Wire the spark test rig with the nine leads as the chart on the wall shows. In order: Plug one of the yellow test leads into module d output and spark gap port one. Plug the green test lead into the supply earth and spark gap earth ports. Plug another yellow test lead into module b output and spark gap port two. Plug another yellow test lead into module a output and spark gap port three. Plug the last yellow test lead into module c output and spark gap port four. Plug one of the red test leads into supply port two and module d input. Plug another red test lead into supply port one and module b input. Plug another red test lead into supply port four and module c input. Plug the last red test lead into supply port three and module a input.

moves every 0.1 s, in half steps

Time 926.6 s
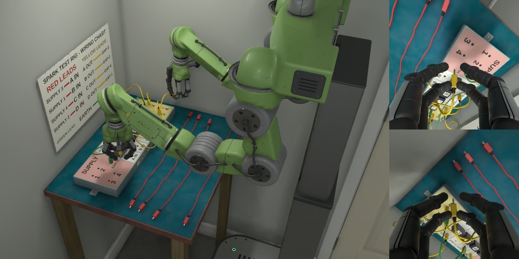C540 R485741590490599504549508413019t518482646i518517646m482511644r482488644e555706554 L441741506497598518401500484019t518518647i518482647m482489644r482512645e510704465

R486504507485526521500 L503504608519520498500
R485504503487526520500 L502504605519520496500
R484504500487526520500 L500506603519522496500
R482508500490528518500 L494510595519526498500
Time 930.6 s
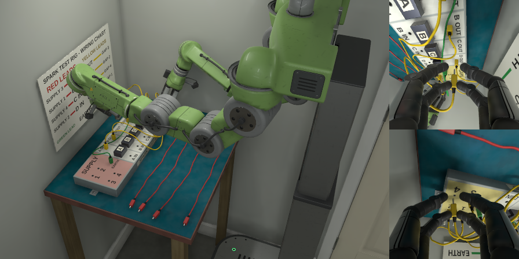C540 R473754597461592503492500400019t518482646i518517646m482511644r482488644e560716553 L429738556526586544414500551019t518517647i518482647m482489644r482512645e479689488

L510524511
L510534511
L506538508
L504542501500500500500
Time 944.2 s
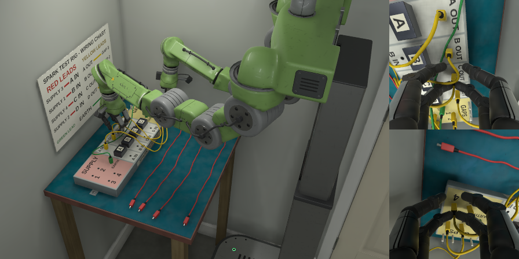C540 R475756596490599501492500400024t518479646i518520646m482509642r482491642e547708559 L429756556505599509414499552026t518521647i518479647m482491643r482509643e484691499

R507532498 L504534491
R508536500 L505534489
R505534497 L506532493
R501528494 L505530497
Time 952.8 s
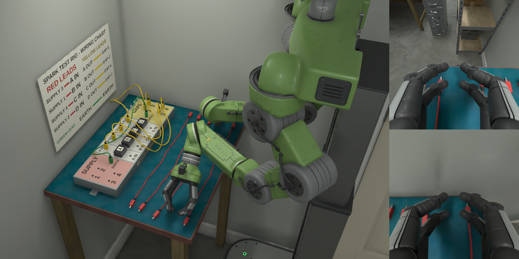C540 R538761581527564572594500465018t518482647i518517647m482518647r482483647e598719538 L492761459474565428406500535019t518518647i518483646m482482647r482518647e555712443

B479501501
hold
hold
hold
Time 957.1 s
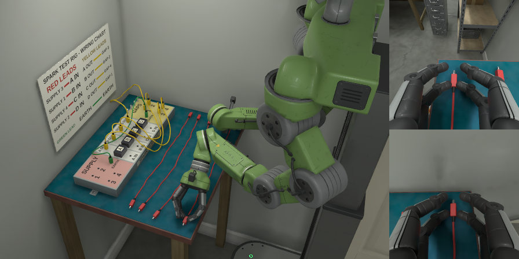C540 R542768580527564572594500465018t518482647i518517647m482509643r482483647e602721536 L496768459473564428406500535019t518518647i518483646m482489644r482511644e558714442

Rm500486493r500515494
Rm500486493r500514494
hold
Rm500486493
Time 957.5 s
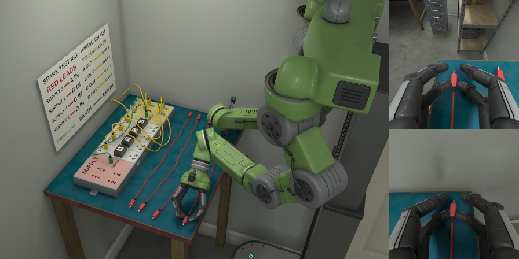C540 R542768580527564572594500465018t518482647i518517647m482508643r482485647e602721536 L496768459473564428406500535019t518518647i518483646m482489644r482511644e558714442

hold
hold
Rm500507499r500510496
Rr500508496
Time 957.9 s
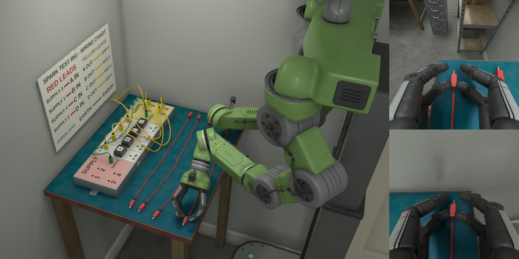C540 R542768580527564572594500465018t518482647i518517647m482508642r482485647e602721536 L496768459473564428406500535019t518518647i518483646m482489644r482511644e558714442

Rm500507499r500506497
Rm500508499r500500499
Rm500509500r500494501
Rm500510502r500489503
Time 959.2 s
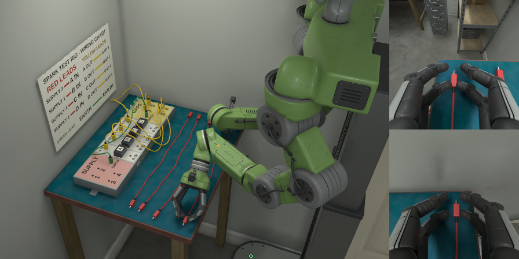C540 R542768580527564572594500465018t518482647i518517647m482518646r482483647e602721536 L496768459473564428406500535019t518518647i518483646m482489644r482511644e558714442

hold
Rr500498500
Rr500497499
hold
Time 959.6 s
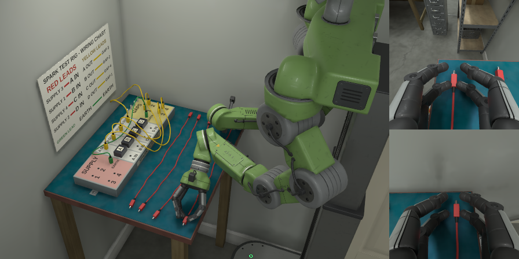C540 R542768581527564572594500465018t518482647i518517647m482518647r482482646e602721536 L496768459473564428406500535019t518518647i518483646m482489644r482511644e558714442

Rr500498500
R503498497r500500501
R505498495r500501501
R505498497
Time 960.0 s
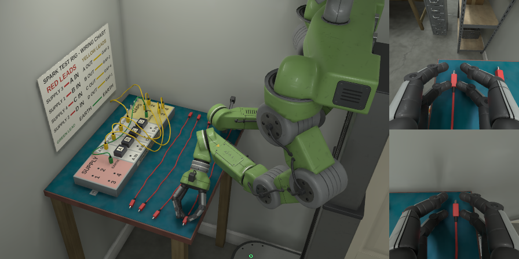C540 R542768580527564572594500465018t518482647i518517647m482518647r482481647e602721536 L496768459473564428406500535019t518518647i518483646m482489644r482511644e558714442

R504498499
R502498499500502500500r500501500
hold
hold
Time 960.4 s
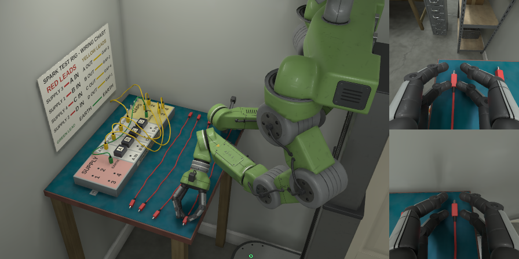C540 R543767580527564572593500464018t518482647i518517647m482518646r482482647e602721536 L496768459473564428406500535019t518518647i518483646m482489644r482511644e558714442

Rm500492500r500508500
R502500500m500485494r500515494
Rm500485494r500515494
Rm500485493r500515493
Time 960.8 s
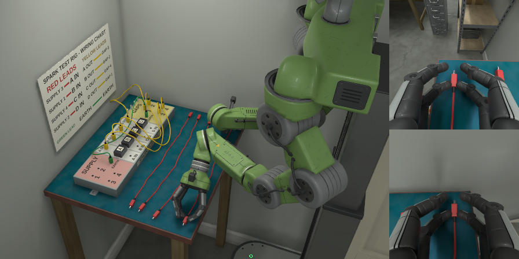C540 R543768580527564572593500464018t518482647i518517647m482512645r482488645e602721536 L496768459473564428406500535019t518518647i518483646m482489644r482511644e558714442

Rm500485493r500515493
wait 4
R500494500 L500494500
R496486501 L498488501
R489476502497502503500 L488478505504498499500
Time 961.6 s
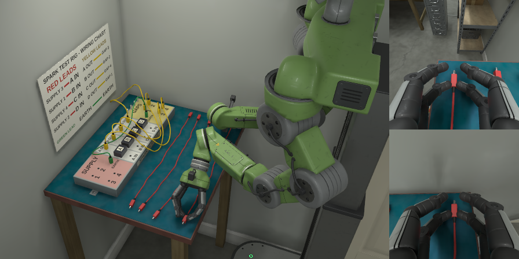C540 R542766580527564571593500464018t518482647i518517647m482511645r482489645e602721536 L496766459473565429406500535019t518518647i518483646m482489644r482511644e558714443

R483468504492506508500 L477470509511494498500
R471462508484512515500 L461462517521488499500
R460460511479516520500 L447458524529484501500
R449460515474520525500 L435458532535480500500
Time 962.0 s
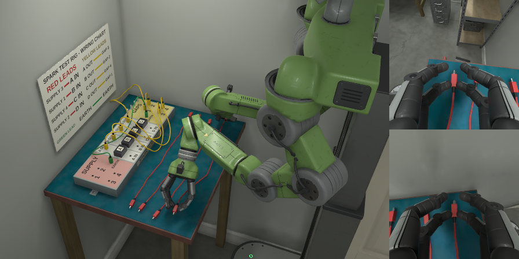C540 R535758582525576560589505455018t518482647i518517647m482511645r482489645e596719536 L486759463480576438403495526019t518518647i518483646m482489644r482511644e554712447

R441460515471524528500 L428460534541476500500
R434460517468526531500 L423460537545474501500
R432462517468526531500 L423462537545476501500
R434462517468526531500 L425462538545476501500
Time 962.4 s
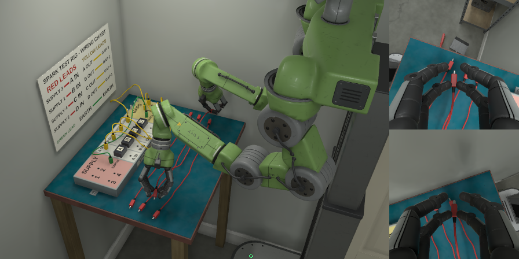C540 R520751584517592535577510437018t518482647i518517647m482511645r482489645e583713539 L470751472489592463401490504019t518518647i518483646m482489644r482511644e542707454

R437462516468526531500 L427462538545474501500
R445462507468526531500 L429462539545474501500
R453464497468526531500e477476525 L429464539545476501500
R457470490470526532500e485490521 L433470538545476502500
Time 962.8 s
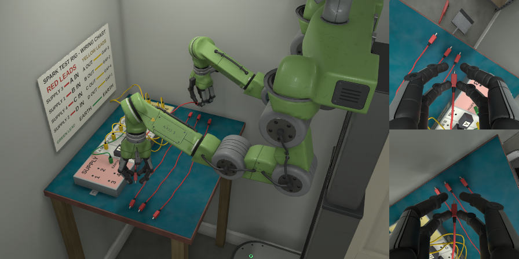C540 R508744585500599510561508421018t518482647i518517647m482511645r482489645e574706545 L454744481494600492402492483019t518518647i518483646m482489644r482511644e529700456

R454476485474526531500 L437476538542476504500
R443486470479528528500 L444488538536478504500
R432496457482528524500 L449496539532480505500
R424504447484530523500 L453504540530482505500
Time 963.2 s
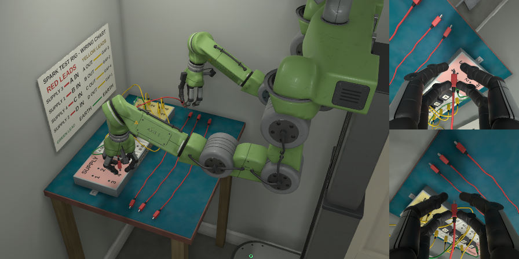C540 R494742577481598496542505409018t518482647i518517647m482511645r482489645e572705547 L441742490490598516406496465019t518518647i518483646m482489644r482511644e520698456

R419508444486532523500 L455510541529482507500
R414516447489534522500 L451516540527482508500
R414522455491536520500 L447524541525482508500
R420530466495536519500 L448532539520482509500
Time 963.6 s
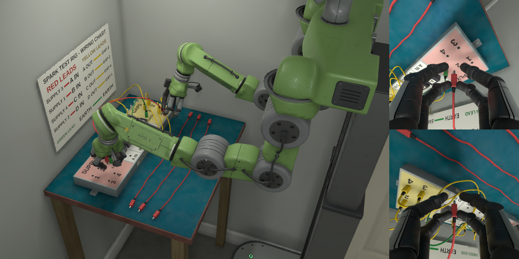C540 R476745566466594495517501401018t518482647i518517647m482511645r482489645e567708545 L429745498482593532412500453019t518518647i518483646m482489644r482511644e514700456

R429536479498532518500 L453540534517484508500
R447538487499526514500 L463540526513488507500
R466536494500520510500 L475538517509492506500
R484526496 L491530510505496505500
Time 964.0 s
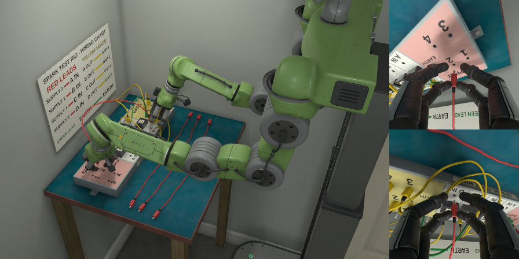C540 R465753564459591500500500400018t518482647i518517647m482511645r482489645e564712544 L421753503476589538416501446019t518518647i518483646m482489644r482511644e510703457

R497518497501504504500 L501522504
R502508500
hold
R502500500 L502500500
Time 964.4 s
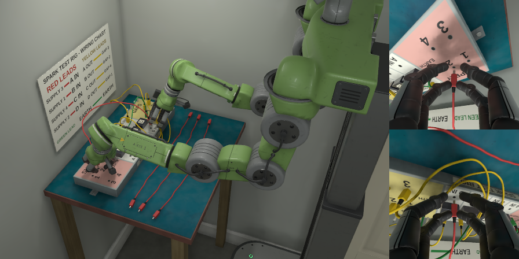C540 R464755564458591501499500400018t518482647i518517647m482511645r482489645e564713544 L421755504475589538416500446019t518518647i518483646m482489644r482511644e511705457

hold
hold
hold
hold
R504504499 L504504499502498499500
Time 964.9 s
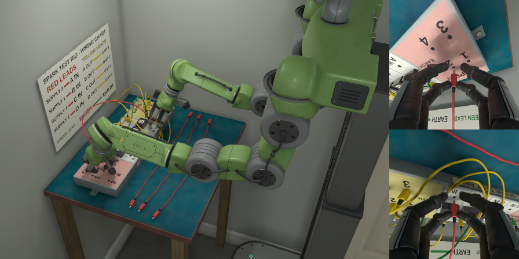C540 R464755564458591501499501400018t518482647i518517647m482511645r482489645e564713544 L421755504475589538416500446019t518518647i518483646m482489644r482511644e511705458

R504510499 L504510499
R502512499 L502510499502498499500
R500508500 L500506500
R498504500500500500500 L499504504
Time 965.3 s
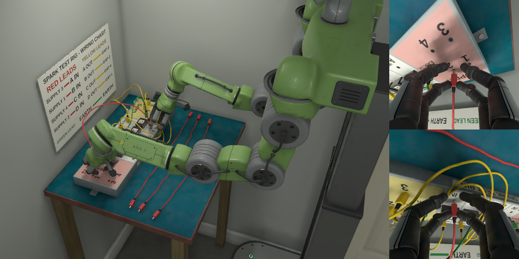C540 R464757564458591501499501400018t518482647i518517647m482511645r482489645e565714543 L421757504476589539417502445019t518518647i518483646m482489644r482511644e511705457

R496504499 L501504506
R496504499 L501504504
R496504499 L499504504
R500506500 L500504500
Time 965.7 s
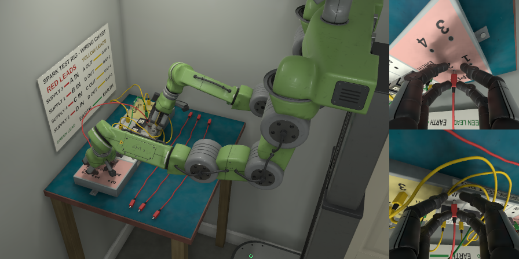C540 R463758564458591501499501400018t518482647i518517647m482511645r482489645e564714544 L420758505475589539417502445019t518518647i518483646m482489644r482511644e510705458

R504506499 L503506497
R504506499
hold
L502504499
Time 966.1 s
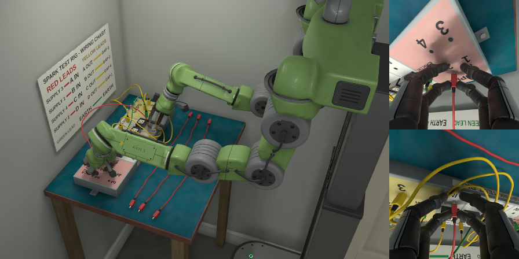C540 R463759564457590501499501400019t518482647i518517647m482511645r482489645e564714544 L420759504475588540417501445019t518518647i518483646m482489644r482511644e510706458

hold
hold
hold
R506504499498500491500 L505502495493500496500
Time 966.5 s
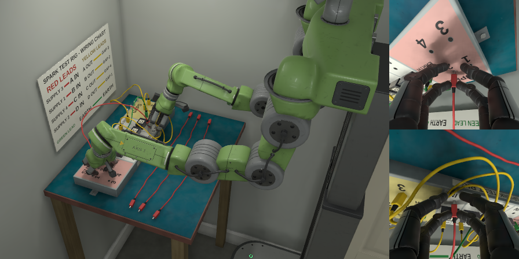C540 R463759564457590501499501400019t518482647i518517647m482511645r482489645e564714544 L420759505475588540417501445019t518518647i518483646m482489644r482511644e510706458

R508504500497500485500 L508502492483500492500
R508504500497500479500 L506502493476500488500
R506504499498500475500 L505502495473500483500
R504504499498500473500 L503500497475500484500
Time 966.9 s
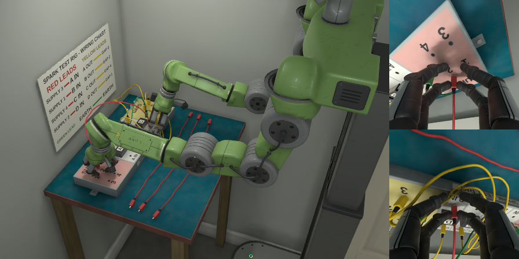C540 R465759564469595500499500400018t518482647i518517647m482511644r482489645e558710545 L421759503483595527417500445019t518518647i518483646m482489644r482511644e505700461

R504504499499500477500 L502502499479500487500
R504508499498500489500 L502506499489500493500
R506512499500500502500 L504508499502500500500
hold
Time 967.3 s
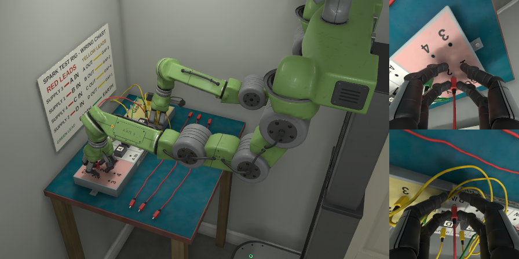C540 R465759564476597500499499400018t518482647i518517647m482511644r482489644e554708546 L421759503487597520417501445019t518518647i518483646m482489644r482511644e502697464

R507512498
L500506500500500500500
L500504500
hold
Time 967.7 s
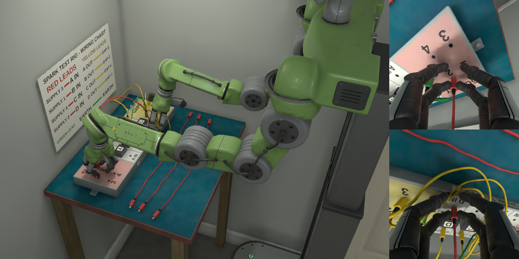C540 R465759564475597500499500400018t518482647i518517647m482511644r482489644e555708545 L422759503487597521417500445019t518518647i518483646m482489644r482511644e503698463

hold
hold
hold
R502502499t500497500i500504500m500511503r500490503 L502502500498500500500m500509497r500491497
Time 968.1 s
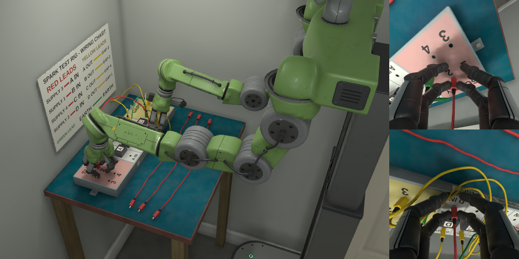C540 R465759564475597500499500400018t518482647i518517647m482511644r482489644e555708545 L422759503487597521417500445019t518518647i518483646m482489644r482511644e503698463

R502496499499500496500m500513503r500488503 L502498500m500502500r500498500
R500494500499500494500i500503500m500514503r500487503 L502496500497500497500t500501500i500499500m500499500r500501500
R498490500499500494500m500506501r500494501 L500494502495500497500t500502500i500498500m500499500r500501500
R498488500500500490500m500499500r500500499 L499488504489500493500t500503500i500497500m500498499r500502499
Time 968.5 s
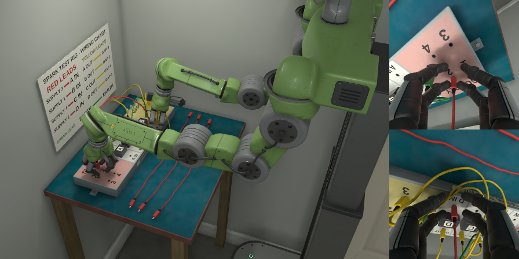C540 R465758564479598500498499400025t518479647i518520647m482524647r482477647e553707546 L421759503488598519417500445021t518518647i518482647m482487645r482513645e502696464

R498484500500500484500r500502499 L499480506486500490500i500498500
R496484499500500482500 L499480506486500490500
R498486500499500485500r500501500 L499484504487500493500
R500490500500500492500 L501490502m500497501r500503501
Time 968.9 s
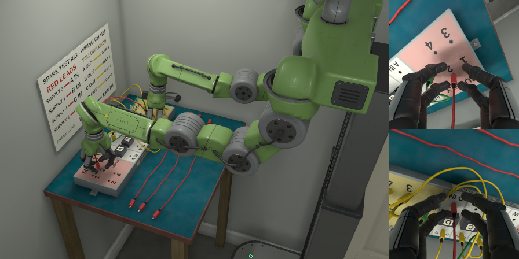C540 R464756564490600500498500400025t518479647i518520647m482521647r482479646e546701547 L421756504495599509417501445025t518521647i518480647m482486644r482514644e496689469

L504494501496500499500m500496502r500504502
Lm500495502r500505502
Lr500504502
L502498499
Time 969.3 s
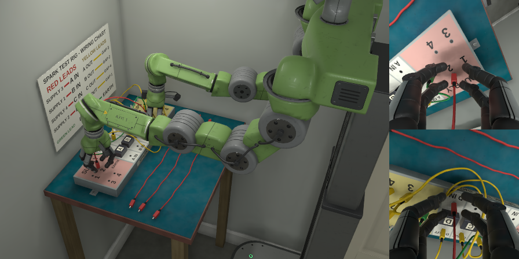C540 R464755564491600500498500400025t518479647i518520647m482521647r482479647e545700547 L421755504495600507417500445025t518521647i518480647m482481646r482519646e496688469

Lm500498501
Lm500513497r500487496
Lm500515494r500485494
Lm500515494r500485494
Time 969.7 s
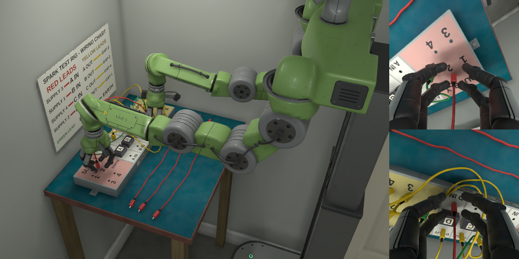C540 R464755564491600500498500400025t518479647i518520647m482521647r482479647e545700547 L421755504495600507417500445025t518521647i518480647m482489644r482511644e495688469

Lm500514493r500486493
Lm500514493r500486493
hold
hold
hold
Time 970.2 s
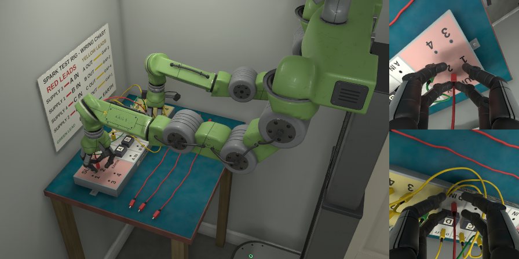C540 R464755564491600500498500400025t518479647i518520647m482521647r482479647e545700547 L421755504495600507417500445025t518521647i518480647m482491643r482509642e495688469

hold
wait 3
L505496497
L505494497
hold
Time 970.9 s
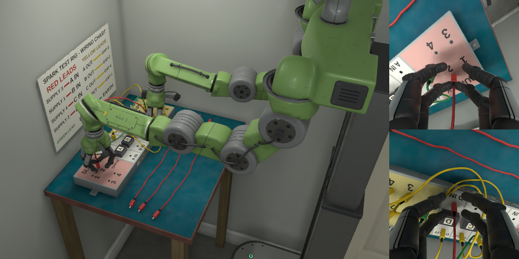C540 R464755564491600500498500400025t518479647i518520647m482521647r482479647e545700547 L421755503495600507417500445025t518521647i518480647m482491643r482509642e496688469

hold
hold
Rm500496500r500505500
Rm500485495r500515495
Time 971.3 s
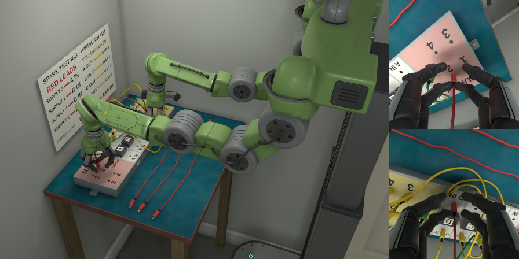C540 R464755564491600500498500400025t518479647i518520647m482520647r482480647e545700547 L421755503496600507417500445025t518521647i518480647m482491643r482509642e496688469

Rm500485495r500515495
Rm500485494r500515494
Rm500486493r500514493
Rm500486493r500514493
hold
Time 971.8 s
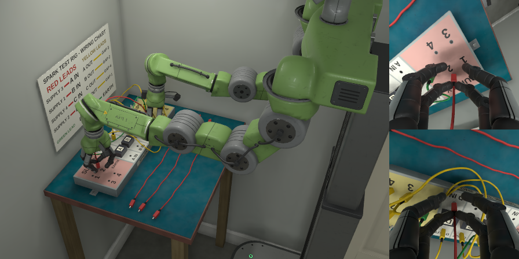C540 R464755564491600500498500400025t518480647i518520647m482509643r482491643e545700547 L421755503495600507417500445025t518521647i518480647m482491643r482509642e496688469

hold
hold
hold
hold
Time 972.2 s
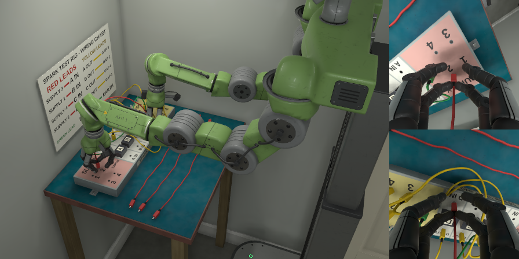C540 R464755564491600500498500400025t518480647i518520647m482509643r482491643e545700547 L421755503495600507417500445025t518521647i518480647m482491643r482509642e496688469

R504498499
hold
hold
hold
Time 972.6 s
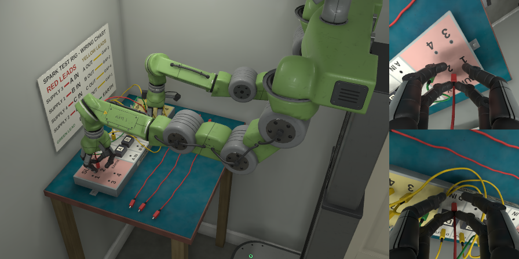C540 R464755564491600500498500400025t518480647i518520647m482509643r482491643e545700547 L421755503496600507417500445025t518521647i518480647m482491643r482509642e496688469

hold
R506502499 L506500499
R510506500 L507504498
R511512498 L507510498
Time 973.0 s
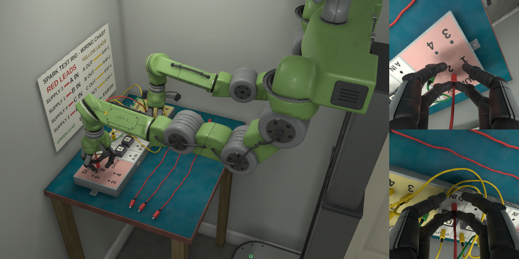C540 R465755564491600500498500400025t518480647i518520647m482509643r482491643e546700547 L421755503495600507417500445025t518521647i518480647m482491643r482509642e496689469

R509518498 L507516498
R508524500 L507522496
R508528500 L507526496
R508534502 L509532498
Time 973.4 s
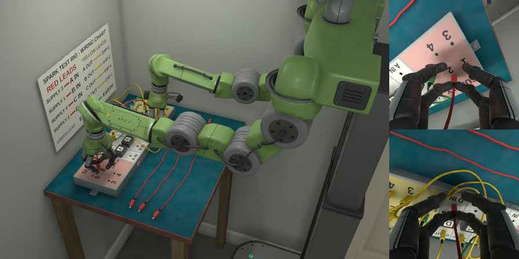C540 R466756564489599500498500400025t518480647i518520647m482509642r482491642e547702547 L422756503494599508417499444025t518521647i518480647m482491642r482509642e497690469

R507538504 L511536498m500513494
R504538501 L506534499
R499532498 L500534500
R503530495 L501532496
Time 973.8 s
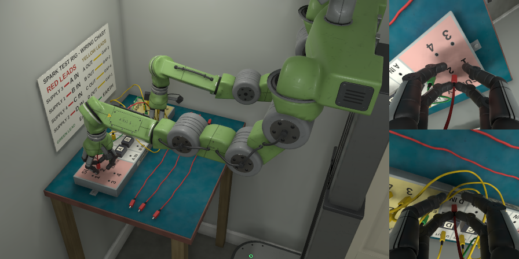C540 R465757564488599500498500400025t518480647i518520647m482509642r482491642e547702547 L422757503493599509417499444025t518521647i518480647m482491641r482510641e496690469

R508526494 L502524492
R507516498 L503512495
R502504500 L504502501
R500496500 L503494503
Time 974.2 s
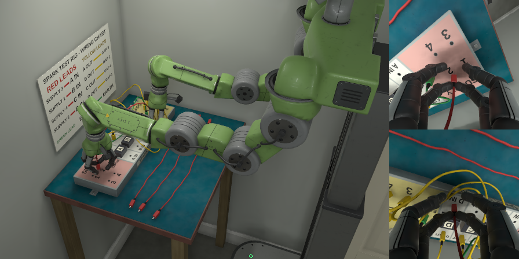C540 R465757564490599500498500400025t518480647i518520647m482509642r482491642e546702547 L421757503494600508417500445025t518521647i518480647m482491642r482509642e496690469

R500492500 L502488500
R502492500
R504494499 L504492499
R506502499 L506500499m500514493
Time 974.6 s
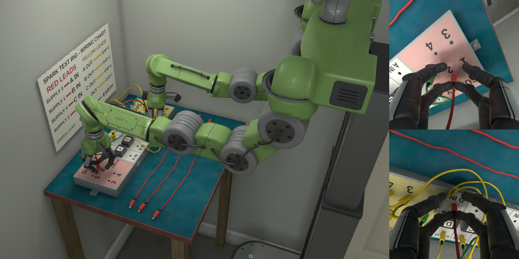C540 R465756564491600500498500400025t518480647i518520647m482509643r482491643e546701547 L421756503496600507417500445025t518521647i518480647m482491643r482509642e496689469

R507510498 L507506498
L507508498
hold
hold
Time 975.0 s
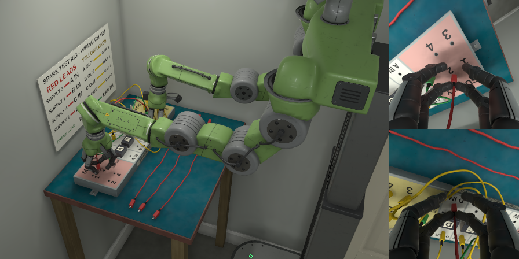C540 R465756564490600500498500400025t518480647i518520647m482509643r482491643e546701547 L422756503495600508417500444025t518521647i518480647m482491642r482509642e496690469

hold
hold
hold
hold
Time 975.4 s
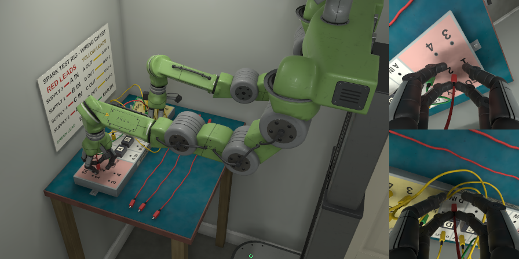C540 R465756564490600500498500400025t518480647i518520647m482509643r482491643e546701547 L421757503495600508417500445025t518521647i518480647m482491642r482509642e496690469

hold
hold
hold
hold
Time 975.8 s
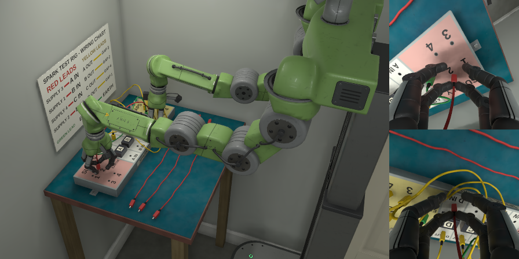C540 R465756564490600500498500400025t518480647i518520647m482509643r482491643e546701547 L421757503495600508417500445025t518521647i518480647m482491642r482509642e496690469

hold
hold
R504508499t500503500i500497500m500507504r500492504 Lt500497500i500503500m500492504r500508504
R504506499t500504499i500495499m500503503r500497503 Lt500496499i500505499m500497503r500504503
Rt500507498i500490497m500498501r500502501 L505506497t500491497i500512496m500504500r500496500
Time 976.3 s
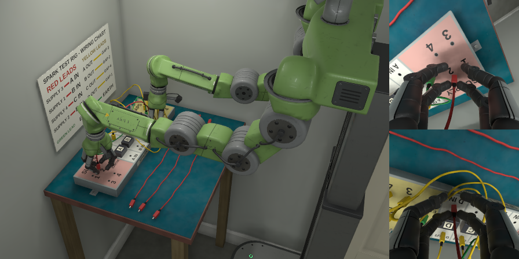C540 R465757564491600500498500400019t518482646i518517646m482512645r482487645e546701547 L422757503495600508417500445018t518518646i518483646m482488645r482513645e496690469

R502500499t500501500i500499500m500507502r500493502 L504502499t500499500i500501500m500494502r500506502
Rm500508502r500493502 L504496499i500498501r500506502
R504494499m500509502r500492502 L504494499m500493502r500507503
R504490501m500503501r500497501 L502488499i500497501m500496501r500503501
